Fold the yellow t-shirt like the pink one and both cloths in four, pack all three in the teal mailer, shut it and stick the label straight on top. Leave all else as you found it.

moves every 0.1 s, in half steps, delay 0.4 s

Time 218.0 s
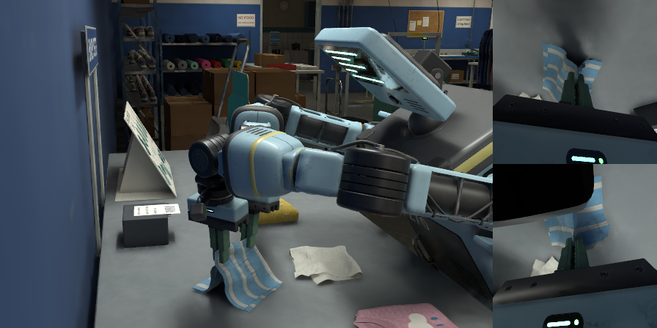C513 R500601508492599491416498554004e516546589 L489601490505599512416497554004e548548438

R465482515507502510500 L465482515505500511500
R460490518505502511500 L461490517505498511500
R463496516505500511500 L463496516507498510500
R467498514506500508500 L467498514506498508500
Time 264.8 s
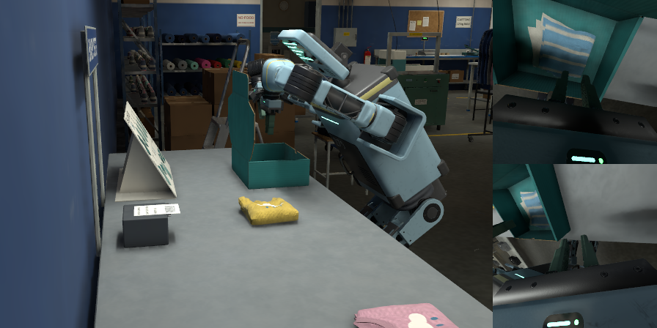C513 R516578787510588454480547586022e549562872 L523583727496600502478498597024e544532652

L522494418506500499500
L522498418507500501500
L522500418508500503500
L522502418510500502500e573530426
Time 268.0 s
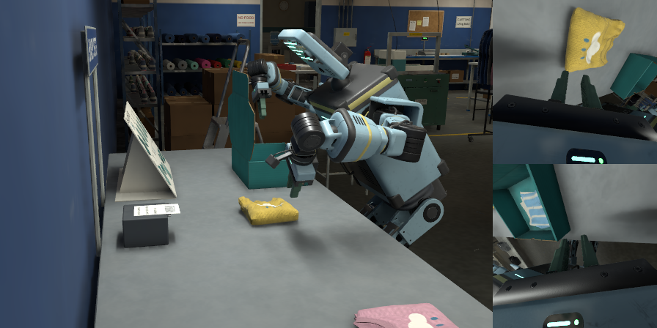C513 R516578787510588454480547586022e549562872 L531598587488583554481445581024e604564593

hold
hold
hold
L498504505503500501526
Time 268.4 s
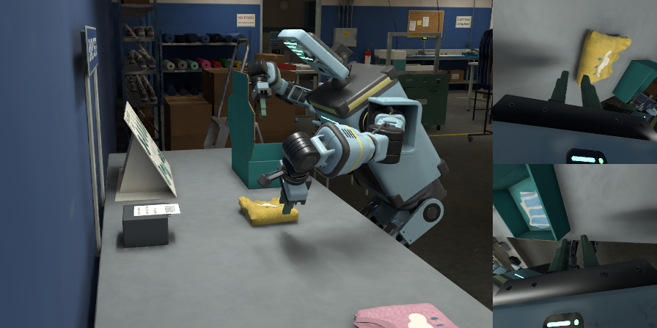C513 R516578787510588454480547586022e549562872 L525605578487581558482441579024e591566596

L495510513505500502500
L494514519507500501500
L494516523508498503500
L492518529510498502500
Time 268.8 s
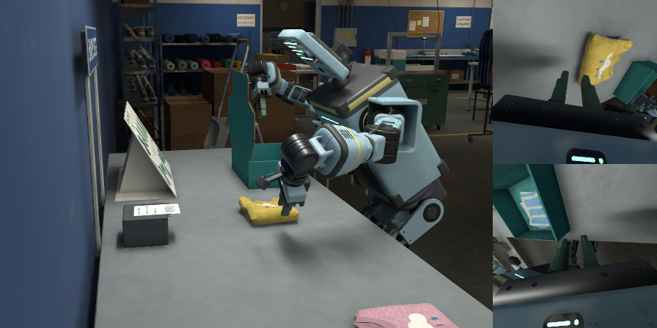C513 R516578787510588454480547586022e549562872 L525606578487581557482441579024e590566596

L491520531510500502500
L489520532511500504500
L491520531509500505500
L494518529507500501500
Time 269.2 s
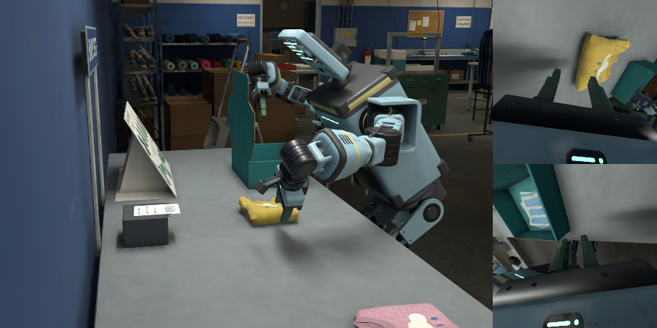C513 R516578787510588454480547586022e549562872 L524608581486578561482437576050e592568595

L495516527504500500500
L495512522504500500500
L495508516503500501500
L498504510
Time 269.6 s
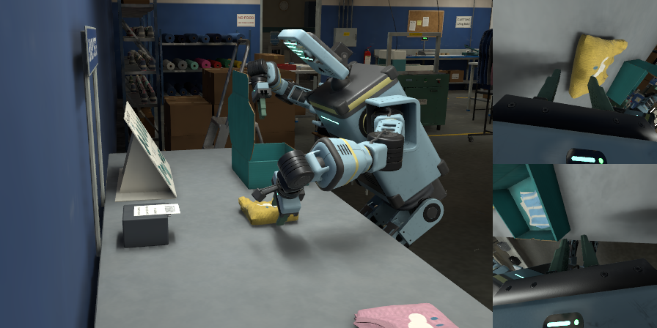C513 R516578787510588454480547586022e549562872 L522613588484573567484432571050e594571595

L499502503501500502500
hold
L500500500
L501500502500500500484
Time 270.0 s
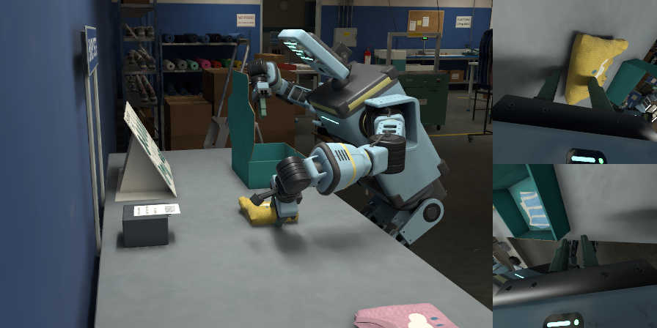C513 R516578787510588454480547586022e549562872 L521615593485571569484430569050e595573595

L499504507
L497510512
L498508510
hold
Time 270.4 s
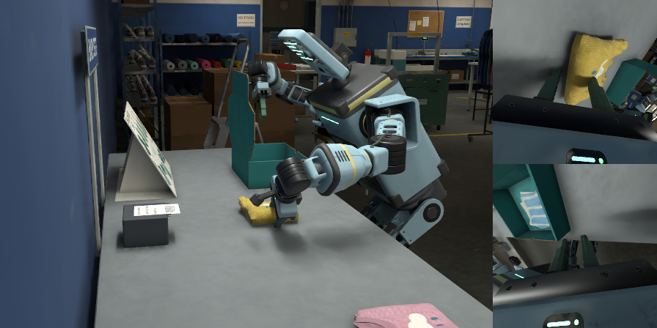C513 R516578787510588454480547586022e549562872 L520616594484571569484429569050e595573595

hold
hold
hold
hold
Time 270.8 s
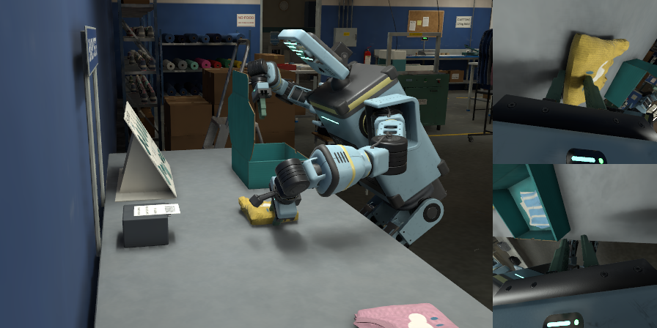C513 R516578787510588454480547586022e549562872 L520617596484571569484429569034e596573594

hold
L497506508499502498490e501494502
L496510515499502498490
L497508512500502500490
L498504505
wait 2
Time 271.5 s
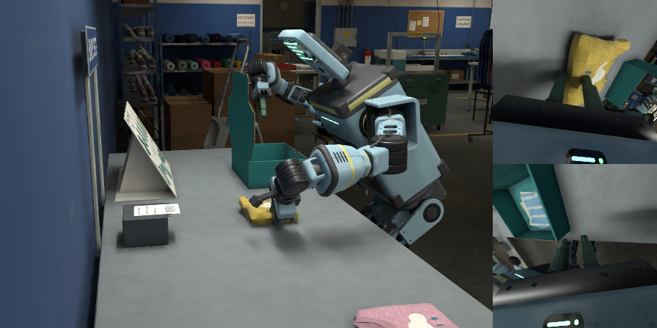C513 R517578787510588454480547586022e549562872 L520618597485571569484430569024e596573594

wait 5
L500504504500498500491
L498508510500498500491
L499506507500498500495
L499502503500500500495
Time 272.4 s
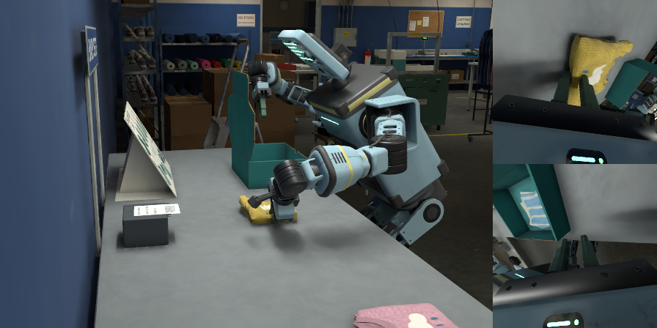C513 R516578787510588454480547586022e549562872 L520618598485571569485429569019e596573594

L499502503500500500495
hold
hold
hold
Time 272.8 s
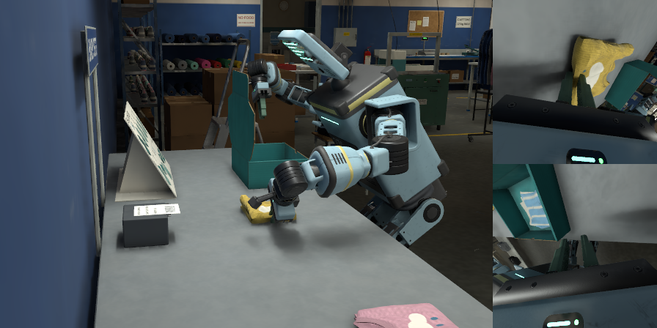C513 R516578787510588454480547586022e549562872 L519619599484571569484429569009e597573594

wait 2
L500494500
L500484500496502500500
L500472500493502499500
L499464503492500497500
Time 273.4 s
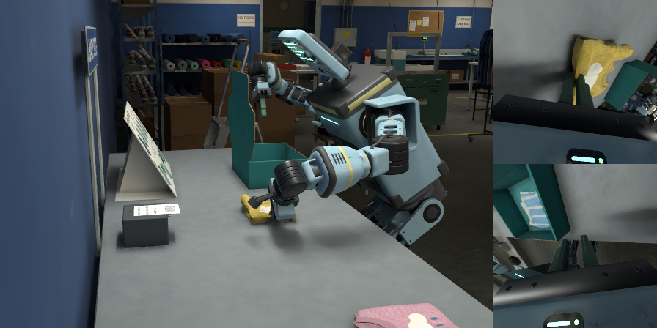C513 R516578787510588454480547586022e549562872 L519619599484571569484429569006e597573594

L500458504490500498500
L498454505488500499500
L497452508488500497500
L498452510488502497500
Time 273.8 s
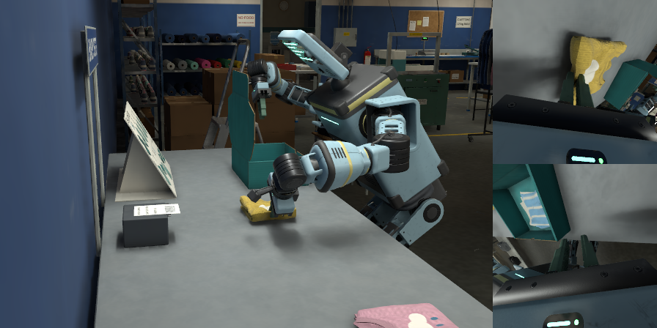C513 R516578787510588454480547586022e549562872 L519615599485573567484432571006e597572594

L497454512488502497500
L498454514488500497500
L499456516488500497500
L499456516488500497500
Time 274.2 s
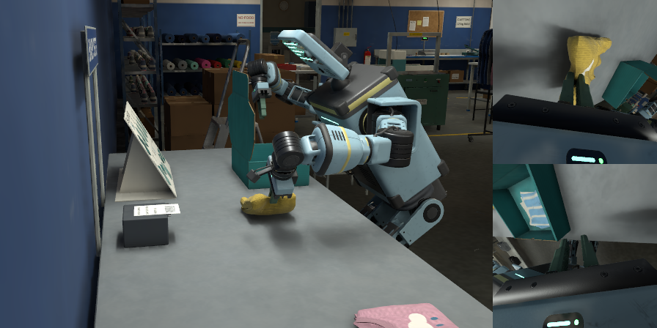C513 R516578787510588454480547586022e549562872 L519605601486579560483439577006e599568594

L498456519487500495500
L499456521488500497500e494476505
L502456521490500498500
L505456520492500497500
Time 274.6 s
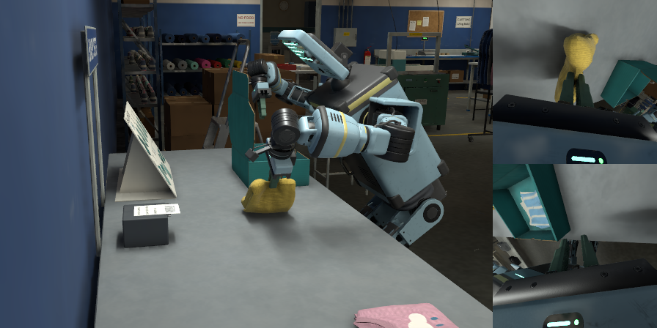C513 R516578787510588454480547586022e549562872 L519595604488585552482447583006e598565594

L508458521493500499500
L513460522493500499500
L516460523493500499500
L519462524493500499500
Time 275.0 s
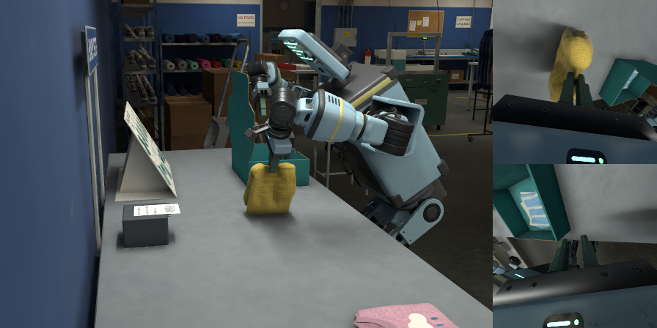C513 R516578787510588454480547586022e549562872 L519586608490589544481454587006e597560594

L519464526493500499500
L519466526493500499500
L519466529493500499500
L520468532493500499500
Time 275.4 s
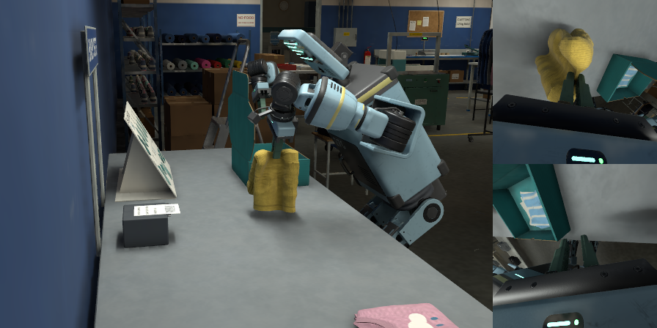C513 R516578787510588454480547586022e549562872 L522577613490592539480460589006e597557595

L521470534495502498500
L519472535496502500500
L520474537496500500500
L520478537496500500500
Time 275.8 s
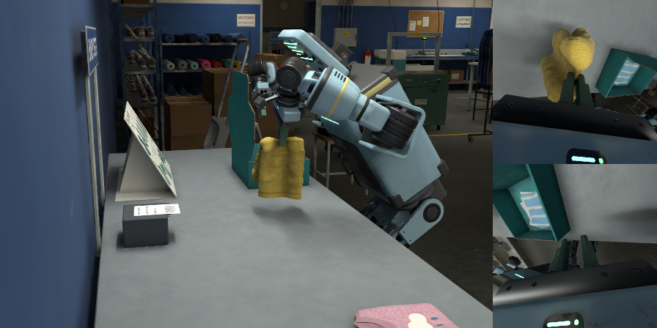C513 R516578787510588454480547586022e549562872 L526570619491594534480465592006e599555595

L518478538496500500500e502482504
L519478540495500498500
L522480540495500498500
L520484541496500500500
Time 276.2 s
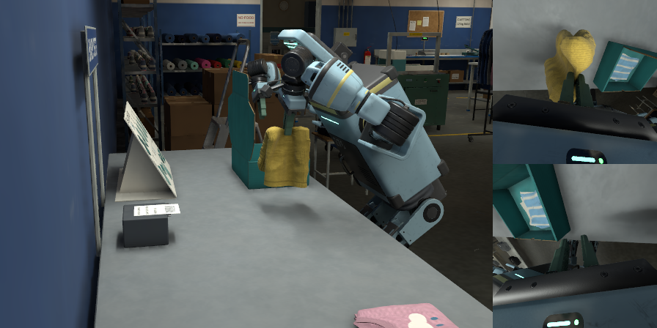C513 R516578787510588454480547586022e549562872 L531564627491595530480469593006e599553595

L518486538496500500500
L517488534
L514492529497500499500
L510496520
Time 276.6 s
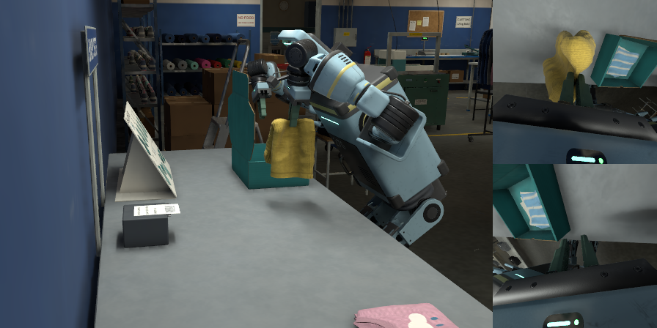C513 R516578787510588454480547586022e549562872 L535560636492596526480473594006e599549596

L505498511
hold
hold
hold
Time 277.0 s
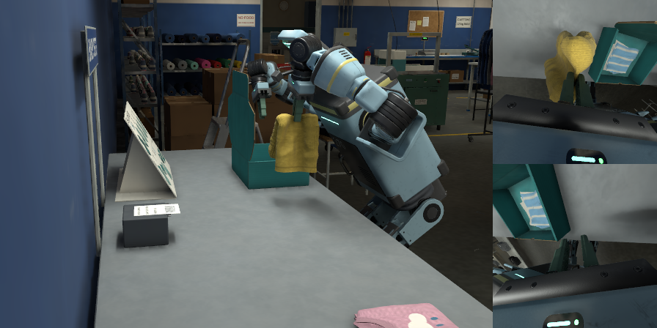C513 R516578787510588454480547586022e549562872 L539557643492597523480475595006e598547597

hold
hold
hold
hold
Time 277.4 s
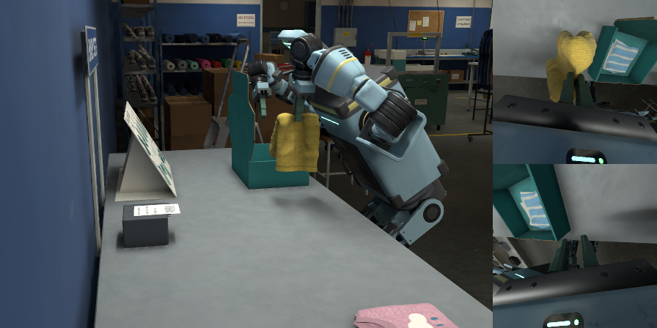C513 R516578787510588454480547586022e549562872 L539557643492597523480475595006e598547597

hold
hold
L500500500498500501500
hold
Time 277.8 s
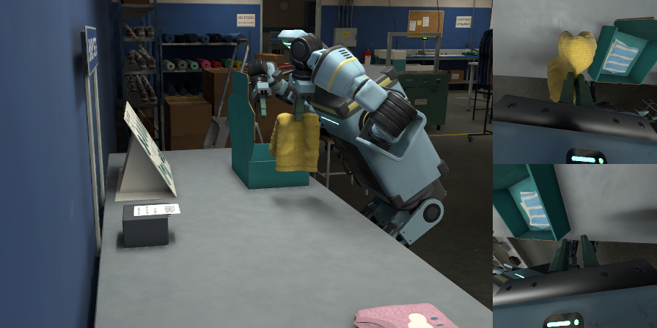C513 R516578787510588454480547586022e549562872 L539557643492597523480475595006e598547597

hold
hold
hold
hold
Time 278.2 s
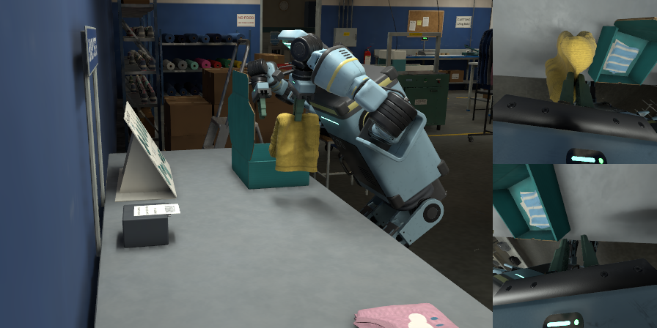C513 R516578787510588454480547586022e549562872 L539557643491597523480476595006e598547597

hold
L498500510503500501500
L495500522504500500500
L493500535507500501500
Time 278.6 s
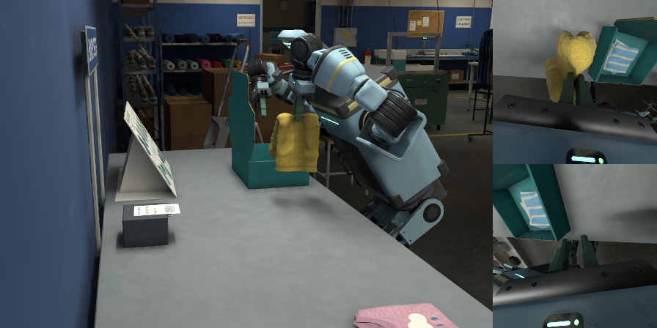C513 R516578787510588454480547586022e549562872 L539557643491597523480476595006e598547597

L492498542508500503500
L490500547510500502500
L488500553512500503500e484490508
L487500555512500503500
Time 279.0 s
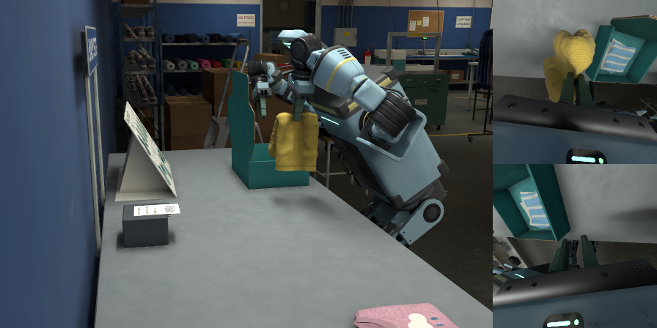C513 R516578787510588454480547586022e549562872 L538557647491596525480474594006e597547597

L489500554511500504500
L489500554512500503500
L489500554512500503500
L489500554512500503500
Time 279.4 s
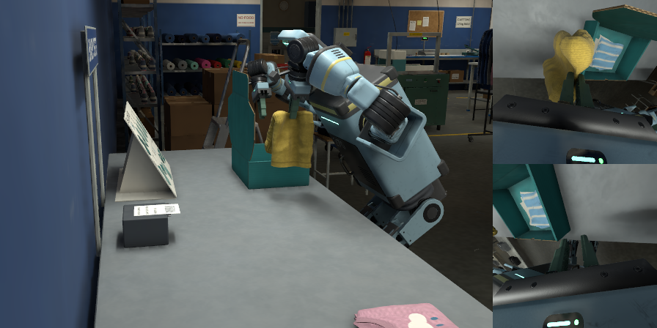C513 R516578787510588454480547586022e549562872 L536557657489594533480466592006e593545598

L487502555512502503500
L487502555513502505500e482496509
L487500555515500504500e486496507
L489500554517500503500
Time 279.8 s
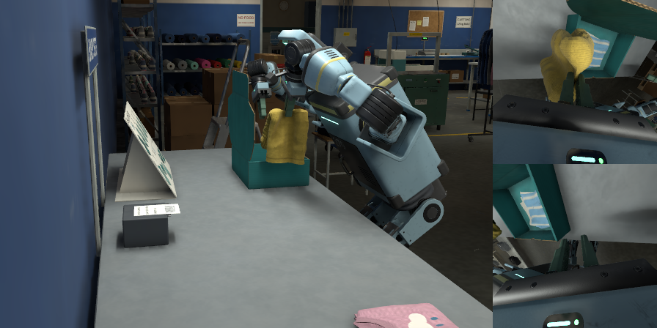C513 R516578787510588454480547586022e549562872 L534557669487591540481458589006e589545600

L487504555518500505500
L487504555518500505500
L488504553518500505500
L488506553516500505500
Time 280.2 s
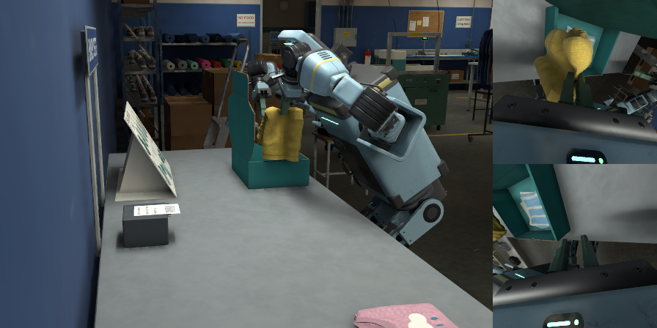C513 R516578787510588454480547586022e549562872 L531557681486586550483448584006e585544602

L489506554518502505500
L489508554517502503500
L486510554518500505500e480506510
L488512553518500505500
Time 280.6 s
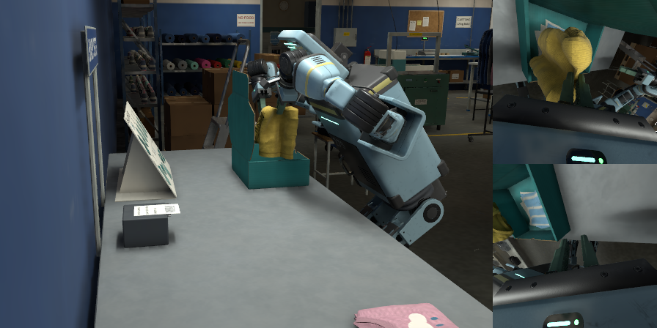C513 R516578787510588454480547586022e549562872 L528558693483578560485437576006e580545603

L490514552518500505500
L490520547518500505500
L491526545518502505500
L492528537515502504500
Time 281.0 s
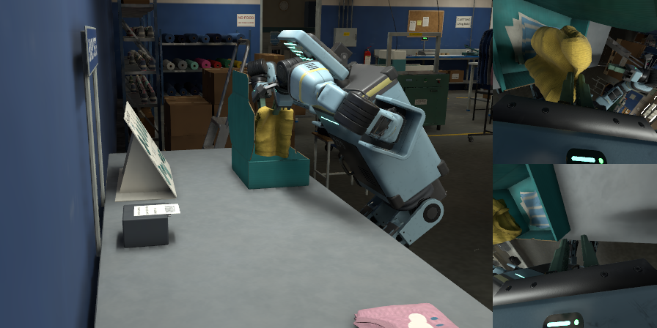C513 R516578787510588454480547586022e549562872 L525560705481569570487428568006e575547605

L492526533512500503500
L494522525510500502500
L495516518507500501500
L498508510
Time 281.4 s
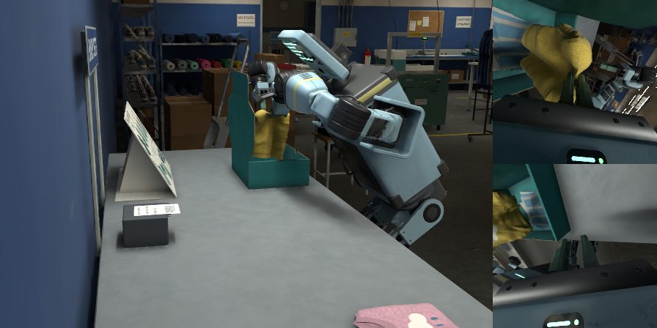C513 R516578787510588454480547586022e549562872 L523565715480559578490419558006e571551607

L499502503503500501500
L502500499
hold
hold
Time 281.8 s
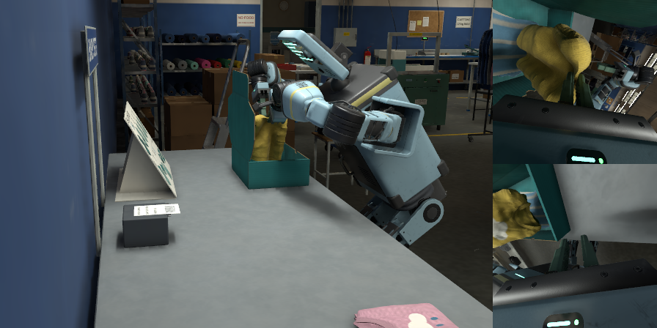C513 R516578787510588454480547586022e549562872 L522569720480554582491416553006e568555608

hold
hold
hold
hold
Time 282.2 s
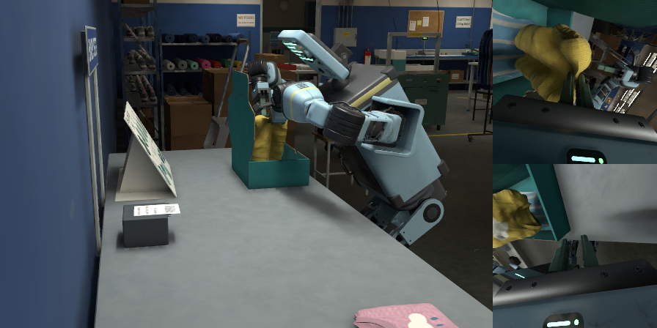C513 R516578787510588454480547586022e549562872 L522569720479553582491415552006e568556608

hold
hold
hold
hold
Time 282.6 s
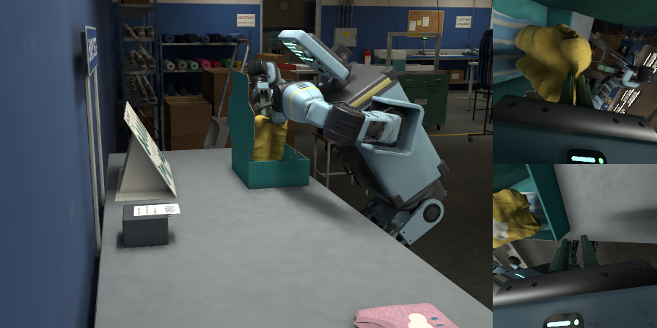C513 R516578787510588454480547586022e549562872 L522569720480553582491415552006e568556608

hold
hold
hold
hold
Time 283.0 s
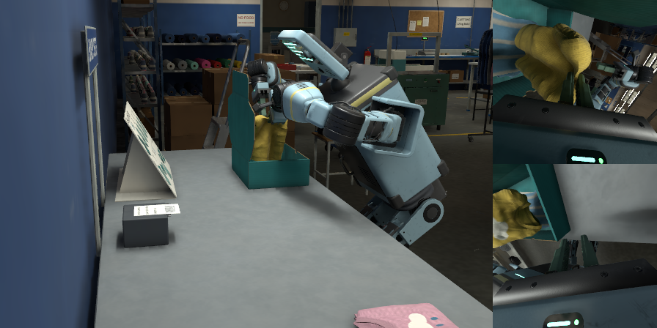C513 R516578787510588454480547586022e549562872 L522569720479553582491415552006e568556608

L496500506496500500500
L495500512490500498500
L494502519486498498500
L493502521483498497500
L492502524480500496500
L492504524479500494500
L493504526478498495500
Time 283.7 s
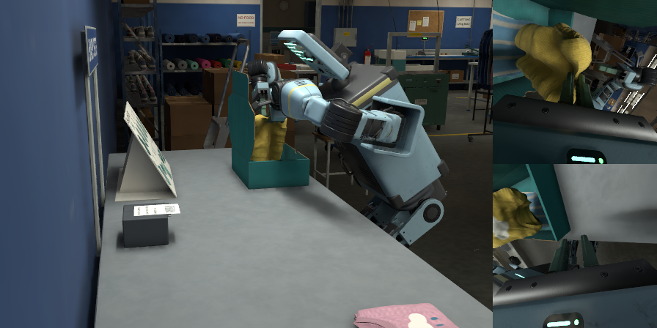C513 R516578787510588454480547586022e549562872 L521569722480557580490418556006e566554610

L494504525478498495500e475454548
L494506525478498495500e476454552
L493508526478498495500
L494512525476498496500
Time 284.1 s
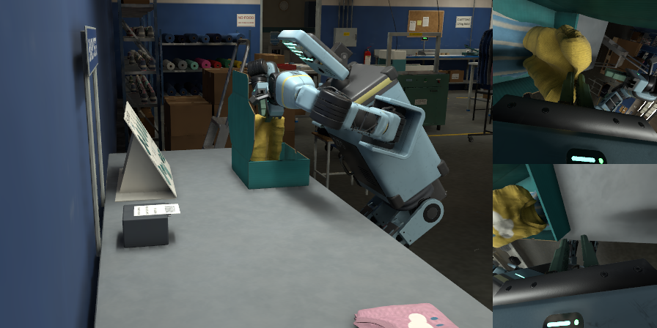C513 R516578787510588454480547586022e549562872 L519570727482569570487428568006e559546618

L494516521478500495500
L496520511480500496500
L499524498485500496500
L504524485
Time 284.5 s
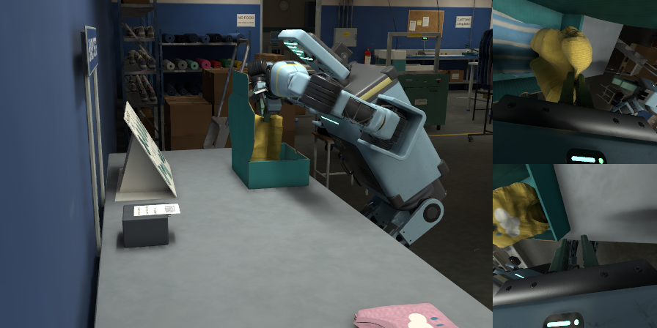C513 R516578787510588454480547586022e549562872 L518572733484581557484441579006e554537629

L507524474500500500500
L508520467504500500500
L509514464504500500500
L509514464504500500500
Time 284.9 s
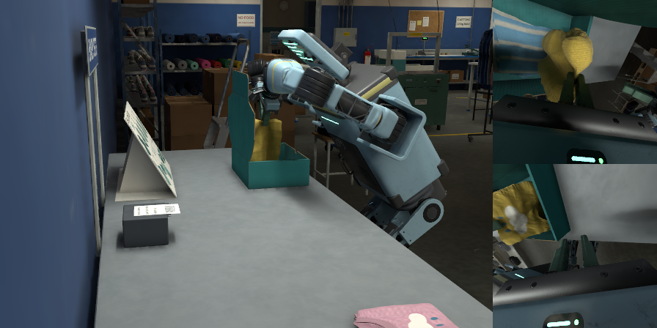C513 R516578787510588454480547586022e549562872 L518576735486588546482452586006e550533637

L507514465
L507516465503500501500
L508518467503502501500
L508522467504502500500
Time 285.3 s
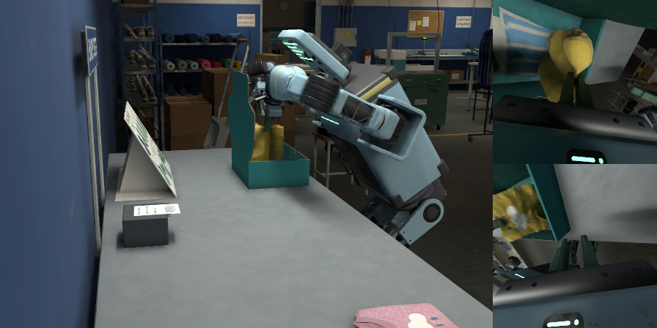C513 R516578787510588454480547586022e549562872 L519580727486586548483450585006e553537630

L507522468
L507526470503500501500
L506526472e523512473
L506528472
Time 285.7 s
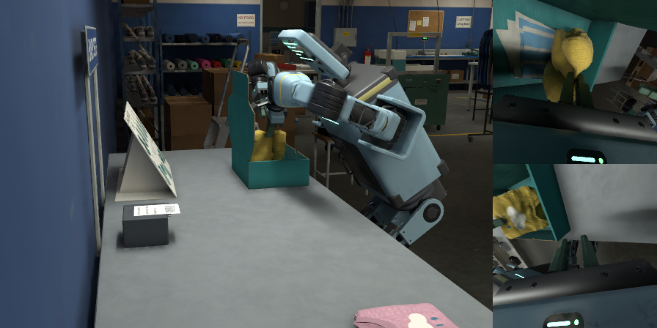C513 R516578787510588454480547586022e549562872 L521584720485585550483448584006e557541622

L506528472
L506532475
L506532475497500499500
L506534477
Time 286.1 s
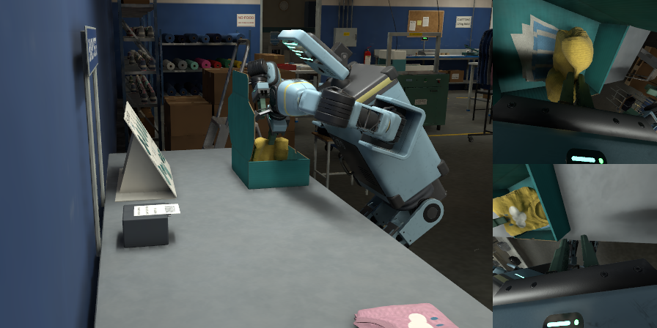C513 R516578787510588454480547586022e549562872 L522590713485584552484446583006e562545616

L505534478497500499500
L505536482497500499500
L505536482496500500500
L504534485
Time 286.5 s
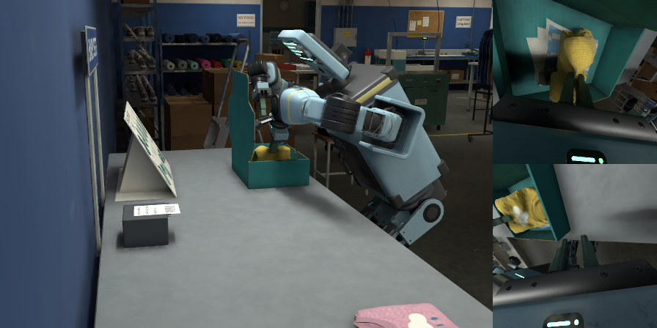C513 R516578787510588454480547586022e549562872 L524597708485585551483447583006e566549611

L503530488497500499500
L502526490
L501520493497500499500
hold
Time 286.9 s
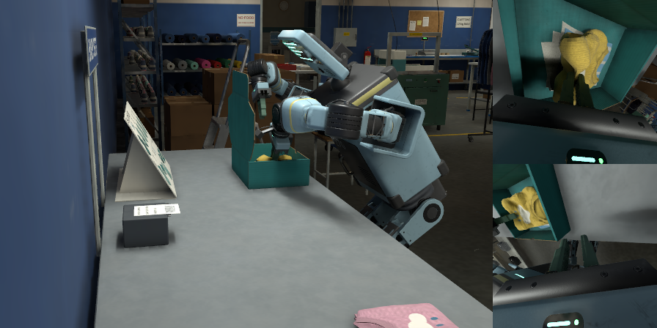C513 R516578787510588454480547586022e549562872 L525604704485586549483449584006e568553609

hold
L500500500
hold
hold
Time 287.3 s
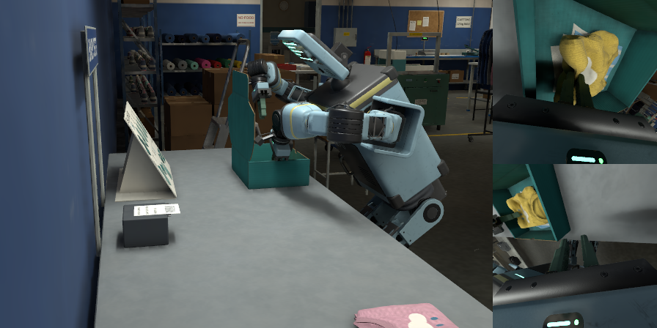C513 R516578787510588454480547586022e549562872 L525609702486586548483450585006e568556608

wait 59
L500500500500500500526
hold
hold
hold
hold
hold
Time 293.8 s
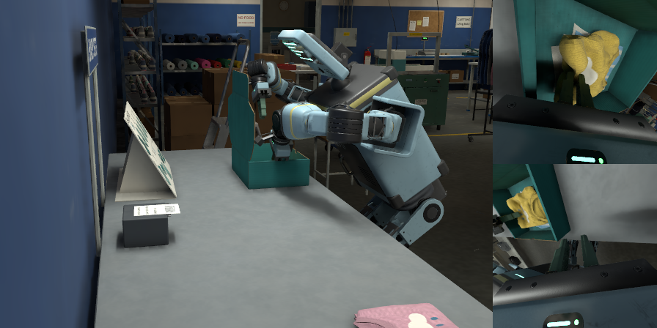C513 R516578787510588454480547586022e549562872 L525610702486587548483450585013e568556608

hold
L503494496
L504484489
L504472485500498500500e518482491
L506466479
L506460477497500499500
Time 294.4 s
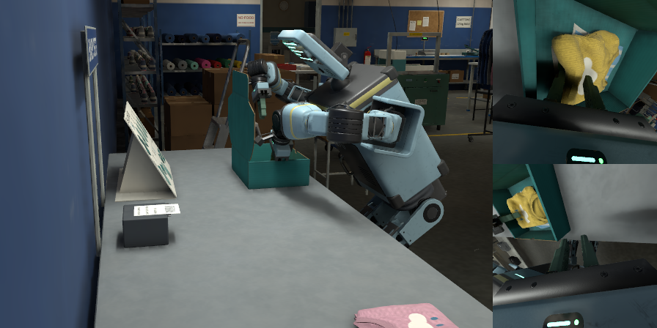C513 R516578787510588454480547586022e549562872 L525609702486587548483450585032e568556608

L508454476495500498500
L507452474492500497500
L507452474492500497500
L509452473493502499500
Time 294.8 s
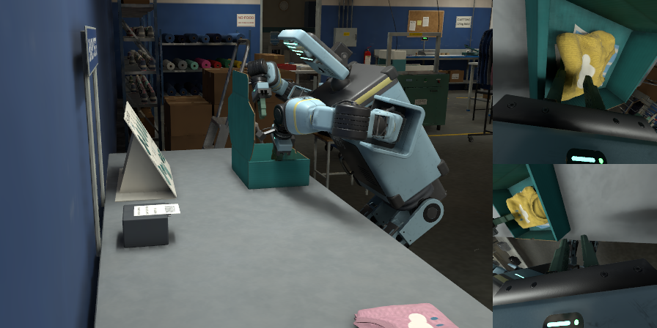C513 R516578787510588454480547586022e549562872 L526603698486587548482450585032e572553606

L511454472494504501500
L510454471495506503500
L512456470495508503500
L513458467496508502500e528484493
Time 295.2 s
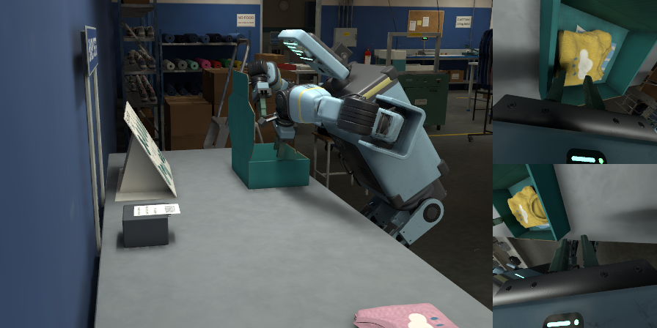C513 R516578787510588454480547586022e549562872 L528593693487589543482455587032e576549604

L515460466496508502500
L515460466495508503500
L515458466495508503500
L513458467495508503500
